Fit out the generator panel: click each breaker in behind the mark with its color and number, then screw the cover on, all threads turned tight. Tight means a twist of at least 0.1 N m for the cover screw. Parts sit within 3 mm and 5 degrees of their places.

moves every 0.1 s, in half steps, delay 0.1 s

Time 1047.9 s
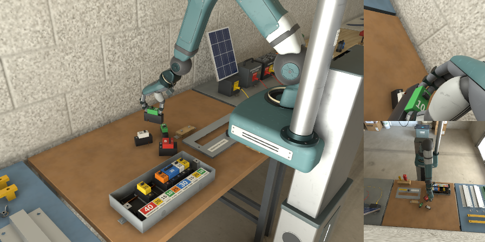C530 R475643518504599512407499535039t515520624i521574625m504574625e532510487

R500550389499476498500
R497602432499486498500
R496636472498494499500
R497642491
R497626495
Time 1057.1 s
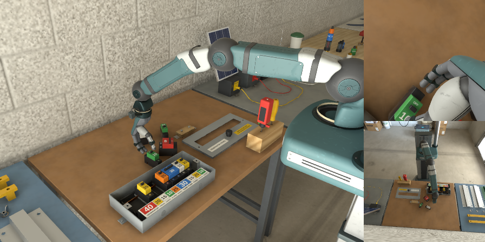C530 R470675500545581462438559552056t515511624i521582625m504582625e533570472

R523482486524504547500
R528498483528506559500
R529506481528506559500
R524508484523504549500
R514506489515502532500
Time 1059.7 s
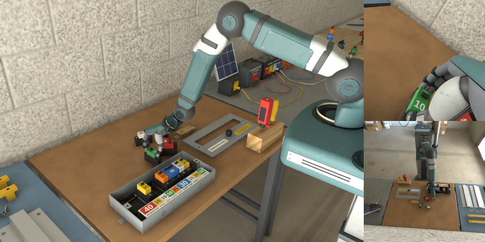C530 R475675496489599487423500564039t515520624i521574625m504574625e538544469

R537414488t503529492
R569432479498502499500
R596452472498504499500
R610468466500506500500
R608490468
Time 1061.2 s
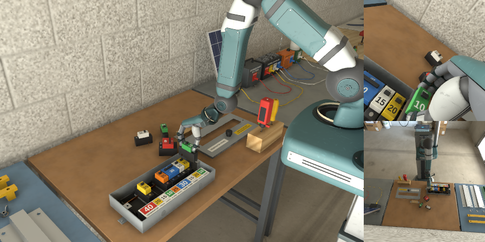C530 R508662485489599488427500568039t515519624i522573625m504574625e549524468

R501546498499502502500
R500556500
R500548500500500500500
R500536500
R502528501
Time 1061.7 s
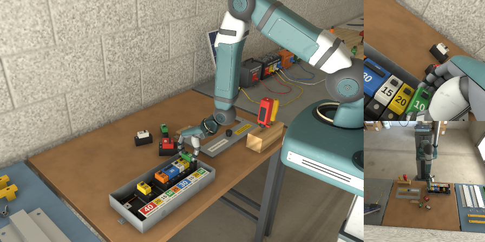C530 R508674485488599488427500569039t515519624i522573625m504574625e543535471

R502526501
R500526500
R502530501
R502528499
R502526499
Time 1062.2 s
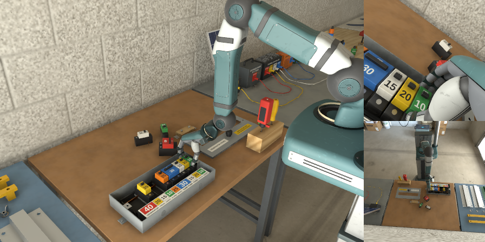C530 R508678485487598488427499569039t515519624i522573625m504573624e541540472

R502514499
R502502499
R502494499
R502490499
R501490498
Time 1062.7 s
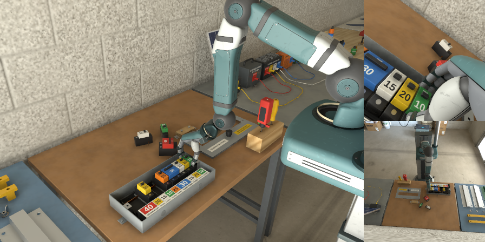C530 R508678485488599488427500569039t515519624i522573625m504573625e542539472

R501490498
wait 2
R501494498t505541484i499472491m501485495
R501498498t504534488i499477493m501487496
R501498498t501512498i499492499m500496499
Rt500498500i499501500m499501500
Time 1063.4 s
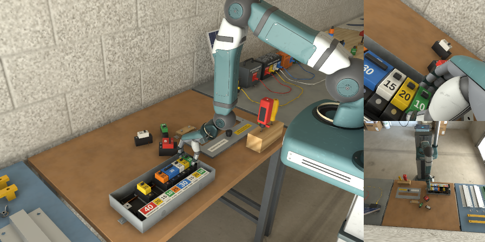C530 R509678485488599488428500569039t515520624i522573625m505574625e542539472

Rt500496500i500503500m499503500
Rt500495500i500505500m500505500
R500500500t500491500i500509500m500509500
Rt500494500i500507500m500506500
Rt500497500i500503500m500502500
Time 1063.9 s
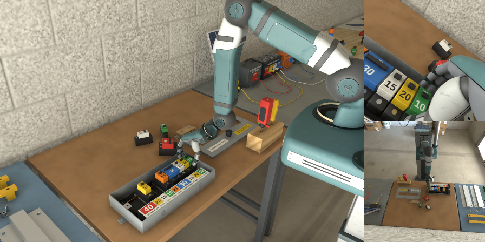C530 R509678485488599488427500569051t515513625i521580626m504580625e542538472

R500494500
R499472502498504501500t500501500
R498450508491512502500
R495460524475534501500
R488484538460558502500
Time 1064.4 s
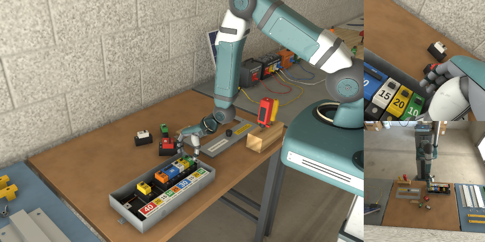C530 R508671486486598484433503574056t515511624i521583626m504582625e545533471

R486496548453572503500
R486498552451580502500
R486498552452584500500
R487498550454586499500
R487498550459588498500
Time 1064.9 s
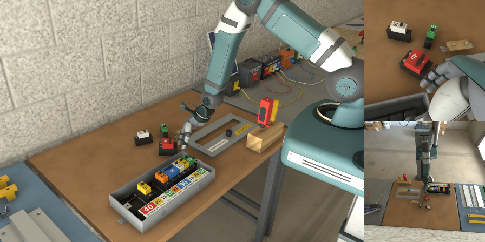C530 R504669496466586461488537592056t515511624i521583626m504582625e549531475

R487498550461590497500
R486498548464590493500
R484496547467592490500
R484496547471590487500
R483494543475586484500
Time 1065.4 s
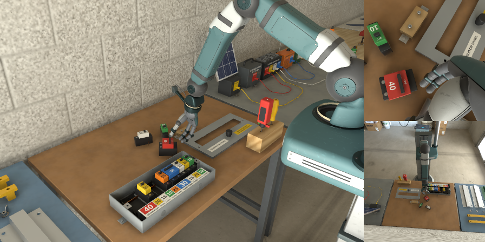C530 R498668511439576476561564547056t515511624i521583626m504582625e549534479

R486494533481570486500
R489496524489550488500
R494500513495528494500
hold
hold
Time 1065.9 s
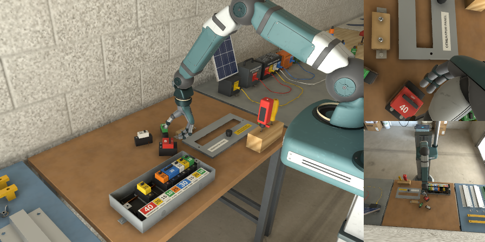C530 R495667518440580496580560505056t515511624i521583626m504582625e547539481

hold
R501530498500500500500
R501562498500502500500
R501566498
R500552500t500505500i500495500m500495500
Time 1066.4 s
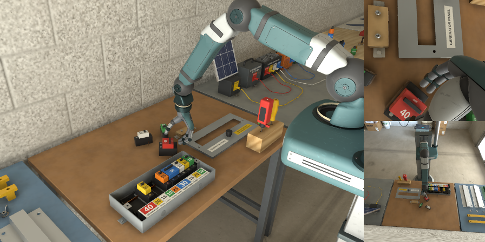C530 R495676518440580497580560504056t515511624i521583626m504582625e546544482

R502530499
Ri500495500m500495500
Rt500504500i500495500m500495500
Rt500504500i500494500m500495500
Rt500499500i500494500m500499500
Rt500503499i500498499m500499499
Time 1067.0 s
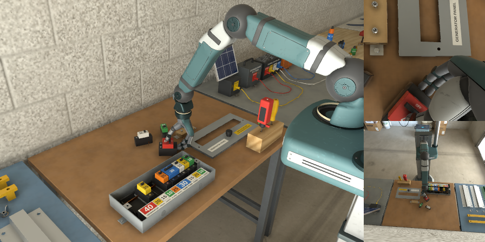C530 R495681518440580497580560504044t515516625i521576626m504576626e544550483

Rt501507499i499497499m500498499
R499500502500496500500t501508499
R498500506500474500500i500496500m500497500
R495500509500448500500
R488500513500426500500t500507499
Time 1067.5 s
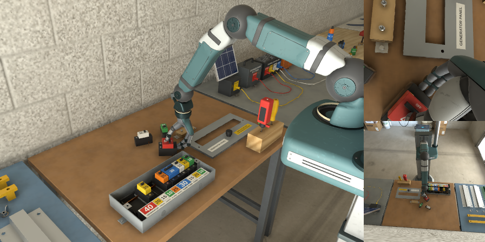C530 R495681518441580489579560514042t516517624i521575626m504575625e544550483

R481500513500414500500i500496499
R478500512500408500500
R476500510500406500500
R473500506501406502500
R470500502501406502500
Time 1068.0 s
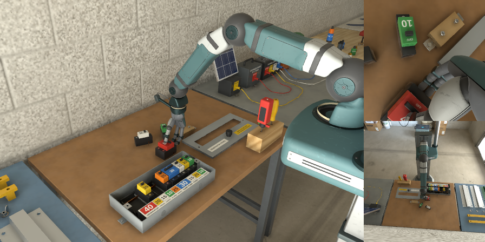C530 R490681520468580449544560567042t516517624i521574625m504574626e544557486

R468500497500408500500
R469500493500412500500
R476500491500426500500
R482500490500446500500t499506499
R491500495500470500500
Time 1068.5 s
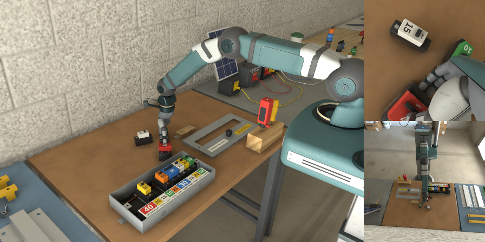C530 R484681518512580441484560578042t516518624i521574625m504575626e542566485

Rt499505500i500497500
Rt500502500i500499500m500499500
Rt501499500i500501500m500501500
Rt501497500i500504500m500504500
Rt500495500i500506500m500506500
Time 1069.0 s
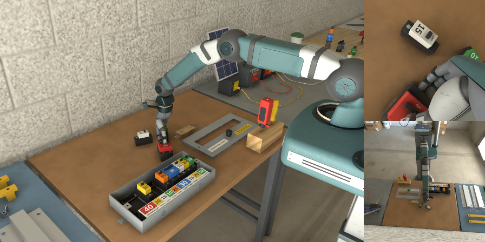C530 R484681518517580442478560577044t515516624i521575625m504575626e541568484

Rt500494500i500507500m500507500
Rt500497500i500504500
hold
R500496500
R500472500
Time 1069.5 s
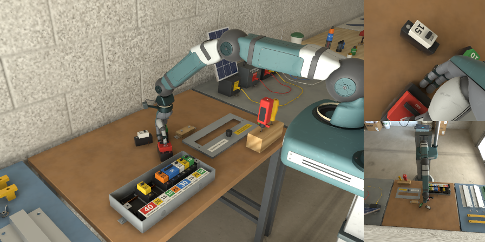C530 R484681518517580442478560577056t515511624i521582625m504582626e541568484

R501448498501500502500t500499500i500501500m501501500
R504444495511504514500
R507458490521508527500i500501500
R511478484530514545500
R515496479537516557500
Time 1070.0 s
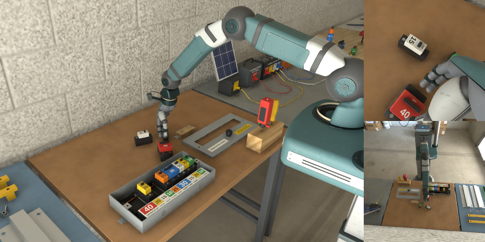C530 R484671517502587451473548583058t515510624i521583625m504583626e543551482

R518506476538516562500
R518508476533514562500
R514508481528512554500
R511508484521508542500
R505506491511504524500
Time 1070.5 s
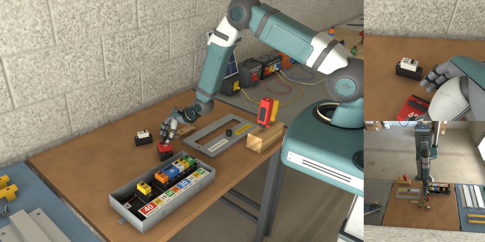C530 R486671513451585481471505596058t515510624i521583625m505583626e545542480

hold
hold
hold
R498520499
R498538499
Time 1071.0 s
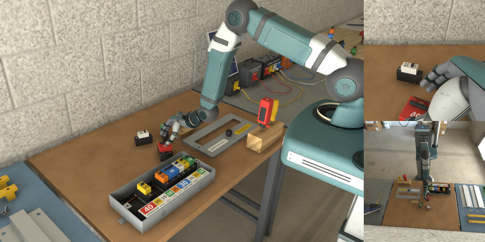C530 R486672512445582484472500596058t515510624i521583625m505583626e544545480

R498540499
R500530500t500505500i500495500m500495500
R502516499
Rt500505500i500495500m500495500
Rt500504500i500495500m500495500
